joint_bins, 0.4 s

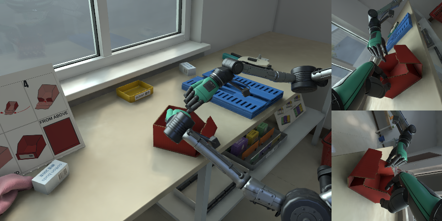R joints 54 32 -42 95 61 -53 -51, 629 -55 884, 57 6 -82, 16 97 18, 15, tips 15 26 124, 15 68 126, 7 44 73, -10 39 65, -22 39 59. L joints 51 21 -22 79 77 -71 -74, 631 84 872, 38 -28 -88, -4 95 -32, 0, tips 15 -43 122, 17 -54 123, 7 -45 63, -10 -43 56, -22 -41 51. Torso joints 201. Base. Camera 385 792 1410, 32 -80 -51, -93 -37 0

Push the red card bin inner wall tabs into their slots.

134 131 131 136 130 118 135 49 128 126 128 128 129 128 128 128 128 128 128 129 128 128 128 128 128 128 128 128 128 128 0 128 128 128 128 128 128 128 128 128 128 128 128 128 128 128 128 128 128 128
